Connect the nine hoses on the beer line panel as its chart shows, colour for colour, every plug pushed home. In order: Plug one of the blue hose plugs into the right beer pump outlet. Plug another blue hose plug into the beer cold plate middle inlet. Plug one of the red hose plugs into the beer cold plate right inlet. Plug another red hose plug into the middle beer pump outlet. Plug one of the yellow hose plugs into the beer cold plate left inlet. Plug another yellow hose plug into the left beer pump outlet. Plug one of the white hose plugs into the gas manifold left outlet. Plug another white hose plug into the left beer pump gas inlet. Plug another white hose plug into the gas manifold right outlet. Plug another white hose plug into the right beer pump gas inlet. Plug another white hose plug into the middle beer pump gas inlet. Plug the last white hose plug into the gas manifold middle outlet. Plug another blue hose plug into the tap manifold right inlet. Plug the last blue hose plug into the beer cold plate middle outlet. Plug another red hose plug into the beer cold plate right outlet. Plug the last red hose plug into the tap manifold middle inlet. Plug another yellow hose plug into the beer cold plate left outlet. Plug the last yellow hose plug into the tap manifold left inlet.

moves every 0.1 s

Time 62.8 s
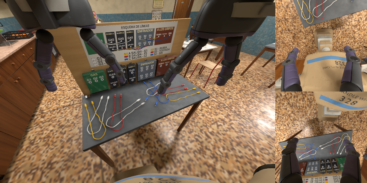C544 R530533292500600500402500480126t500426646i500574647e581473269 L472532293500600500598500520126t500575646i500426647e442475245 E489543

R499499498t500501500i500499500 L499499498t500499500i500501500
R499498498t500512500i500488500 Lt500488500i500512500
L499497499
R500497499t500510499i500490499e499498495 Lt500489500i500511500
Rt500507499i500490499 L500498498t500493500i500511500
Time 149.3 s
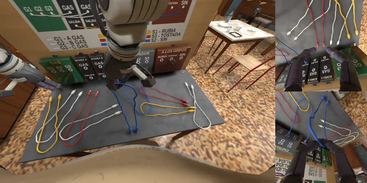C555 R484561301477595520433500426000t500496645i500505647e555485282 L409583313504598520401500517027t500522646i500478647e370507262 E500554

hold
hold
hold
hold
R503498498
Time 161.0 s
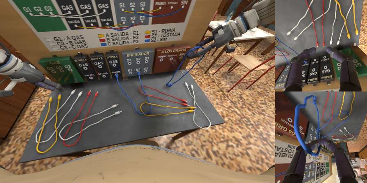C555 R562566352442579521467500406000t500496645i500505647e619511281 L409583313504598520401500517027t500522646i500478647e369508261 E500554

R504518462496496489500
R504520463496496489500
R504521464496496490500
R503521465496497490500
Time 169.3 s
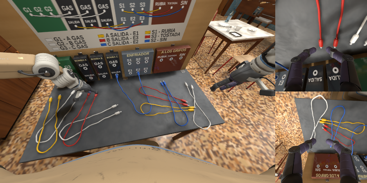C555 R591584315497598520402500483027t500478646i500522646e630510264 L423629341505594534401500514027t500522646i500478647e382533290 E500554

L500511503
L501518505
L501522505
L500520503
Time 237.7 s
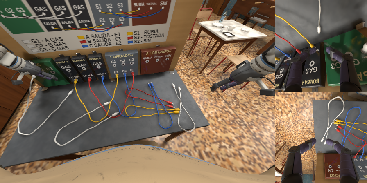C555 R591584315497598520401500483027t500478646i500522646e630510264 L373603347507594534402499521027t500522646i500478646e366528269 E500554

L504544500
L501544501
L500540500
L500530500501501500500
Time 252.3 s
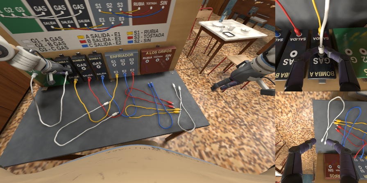C555 R591583315497598520401500483027t500478646i500522646e631510263 L389601358488581557402500480011t500515646i500487646e368532274 E500554

L499498501
hold
Lt500485493i500520491
L500499500t500482491i500525488
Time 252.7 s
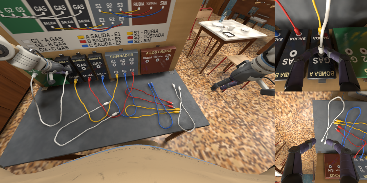C555 R591583315497598520401500483027t500478646i500522646e630510264 L388601359488581557402500480010t500514646i500487646e368532274 E500554

Lt500479489i500529484
Lt500476487i500532481
Lt500472484i500537476
L499499502t500472483i500539474
L499499504
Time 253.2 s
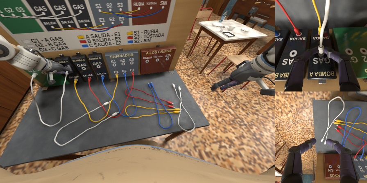C555 R591583315497598520401500483027t500478646i500522646e630510264 L388601359488581557402499480009t500513645i500487645e369532274 E500554

L499498505
L498497506
L498498507
L498497507
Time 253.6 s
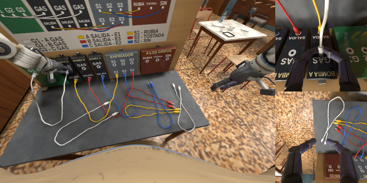C555 R591583315497598520401500483027t500478646i500522646e630510264 L388601361488582557402499481009t500513645i500487645e369532276 E500554

L498497508
L498498510
L498498511
L497498511
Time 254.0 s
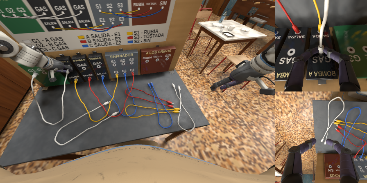C555 R591583316496598520401500483027t500478646i500522646e630510265 L388601363488582556402499481009t500513645i500487645e370532278 E500554

L498497507
L498497505
hold
hold
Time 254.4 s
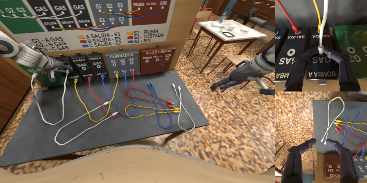C555 R591583316497598520401500483027t500478646i500522646e630510265 L388601363488582556402499481009t500513645i500487645e370532278 E500554

hold
L499497502t500479489i500531483
L500497499t500492497i500512496
Lt500501500i500499500
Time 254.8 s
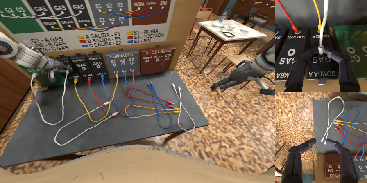C555 R591583315497598520401500483027t500478646i500522646e630510264 L388601362488582557402499480011t500514645i500487646e370532276 E500554

L499496499t500503500i500497500
L500490494t500504500i500496500
L502484488t500506500i500494500
L503480484i500495501
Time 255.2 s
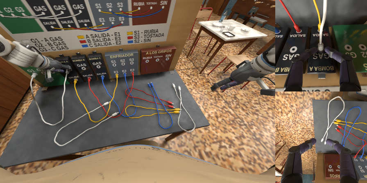C555 R591583315497598520401500483027t500478646i500522646e631510263 L388596359488581557402500480022t500520645i500481646e369531274 E500554

L503480484t500503501
L502486489
L501493495i500499500
Lt500501500
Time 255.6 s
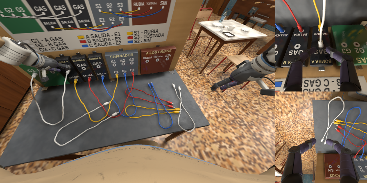C555 R591583315497598520401500483027t500478646i500522646e631510264 L389592356488581557402500480026t500521646i500479646e367529272 E500554

hold
hold
hold
L508501492499505499500
L517504486498511499500e496499493
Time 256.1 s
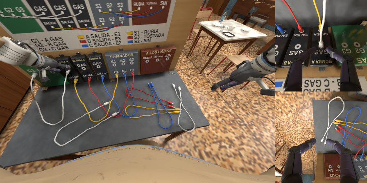C555 R591583315497598520401500483027t500478646i500522646e631510264 L389592355488581557402500481027t500522646i500479646e367529271 E500554

L527507478496517500500
L535510473495521500500
L540513470495523500500
L542515468495522500500
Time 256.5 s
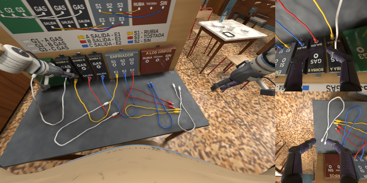C555 R591583315497598520401500483027t500478646i500522646e631510264 L404597345505585553401499511027t500522646i500479646e365530268 E500554

L543516468495522500500
L542516469495521500500
L542517469495521501500
L543517468496522501500e509501515
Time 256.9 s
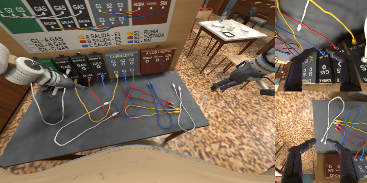C555 R591583315497598520401500483027t500478646i500522646e631510264 L422605331519588543409500540027t500522646i500479646e366532271 E500554

L543516468496522502500
L542516469496521502500
L542517469496521502500
L542516470496521502500
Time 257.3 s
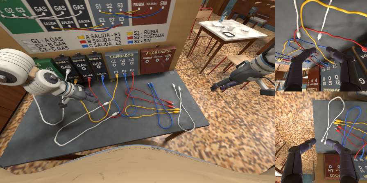C555 R591584315497598520401500483027t500478646i500522646e630510264 L441612318527591531425500567027t500522646i500479646e373533280 E500554

L543518469496521503500
L540520471497520503500e533508533
L530524480498516502500
L520526488499511502500
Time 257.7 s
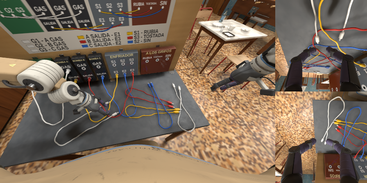C555 R591584315497598520401500483027t500478646i500522646e630510264 L457622307530594518447500585027t500522646i500479646e385537293 E500554

L510520494499506501500
L503512498500503500500
L500506500
hold
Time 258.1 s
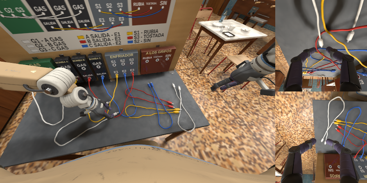C555 R591583315497598520401500483027t500478646i500522646e630510264 L460628306530594516452500588027t500522646i500479646e389542295 E500554

hold
L500499499500500500500
hold
hold
L499498499
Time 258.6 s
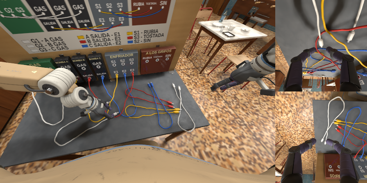C555 R591584315496598520401500483027t500478646i500522646e630510264 L460629306530594516453500588027t500522646i500479646e389542295 E500554

hold
L501501499500499500500
L504506499500496500500
L506510499500495500500
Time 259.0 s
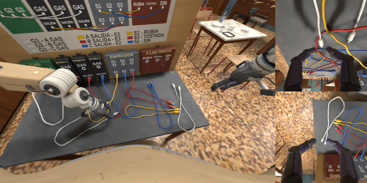C555 R591583315496598520401500483027t500478646i500522646e630510264 L461629306530594516451500587027t500522646i500479646e390543296 E500554

L506513499501495500500
L503514500501496500500
L499513503
L495511506
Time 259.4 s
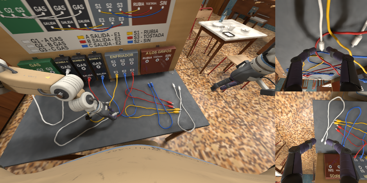C555 R591584315496598520401500483027t500478646i500522646e630510264 L462636307528594518446500584027t500522646i500479646e392548297 E500554

L493508509
L493506508
L496505504
L498503501
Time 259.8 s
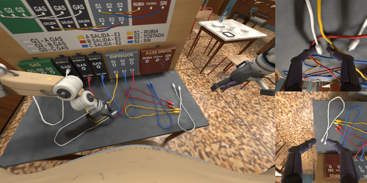C555 R591583315496598520401500483027t500478646i500522646e630510264 L460639310529594518446500584027t500522646i500478646e391550295 E500554

L499501500
hold
hold
L500501498t500496500i500504500
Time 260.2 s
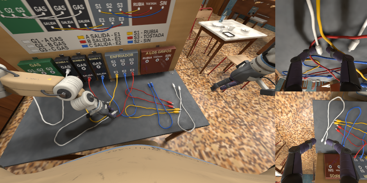C555 R591584315496598520401500483027t500478646i500522646e630510264 L460640310529594519446500584027t500522646i500478646e390550295 E500554

L500501497
L501502497t500496500
L501502496t500496500i500504500
Lt500496500i500504500
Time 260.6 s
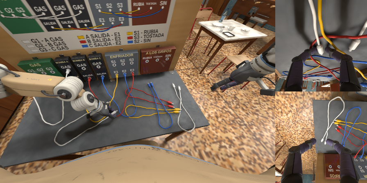C555 R591584315496598520401500483027t500478646i500522646e630510264 L461640310529594519446499584019t500518646i500482646e391551295 E500554

L501502496t500496500
Lt500496500i500504500
Lt500496500
Lt500495500i500504500
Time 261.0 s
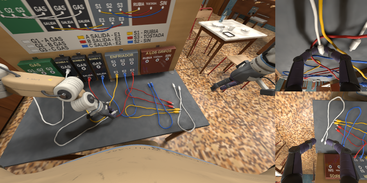C555 R591584315496598520401500483027t500478646i500522646e630510264 L461640309528594520446499584015t500516646i500485646e391551295 E500554

Lt500494498i500508497
Lt500483492i500524488
Lt500473485i500537477
Lt500472483i500539474
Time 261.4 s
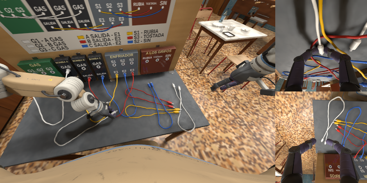C555 R591584315496598520401500483027t500478646i500522646e630510264 L461640309528594519446499584010t500514645i500487645e391551295 E500554

Lt500472484
hold
Lt500473485
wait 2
L499493497499499500500
L498484497499498500500e499485503
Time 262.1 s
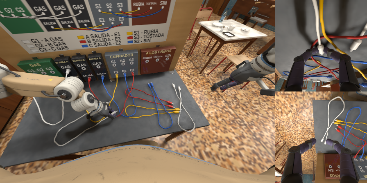C555 R591584315496598520401500483027t500478646i500522646e630510264 L461640309528594519446500584010t500513645i500487645e391550295 E500554

L494472499500497500500t500475487i500536478
L487466499500495500500t500481491i500529484
L476465499500492500500t500487495i500521491
L467469499500490500500t500484493i500525488
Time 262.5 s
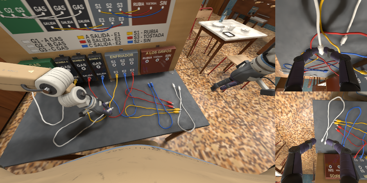C555 R591584315496598520401500483027t500478646i500522646e630510263 L455626309527594521439500579010t500514645i500487645e386540293 E500554

L460475499499489500500t500480490i500529484
L455481499499488500500t500477488i500532481
L454485499500488500500t500475486i500536478
L453487499500488500500t500472484i500539474
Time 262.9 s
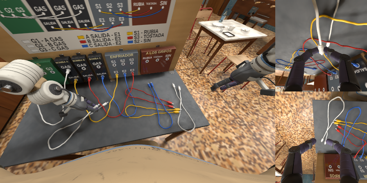C555 R591583315496598520402500483027t500478646i500522646e630510264 L440619309524594525428500569010t500514645i500487645e371535279 E500554

L453487499499488501500
L452487500499487501500
L453487500500487501500t500476487i500536478
L454487499500488500500t500473485i500539474
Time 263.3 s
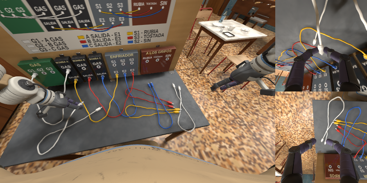C555 R591583315496598520401500483027t500478646i500522646e631510264 L417613309518594529415501553010t500513645i500487645e361535260 E500554

L454487499500488500500
L453487501500488501500
L455487504500488501500
L455486509500487501500
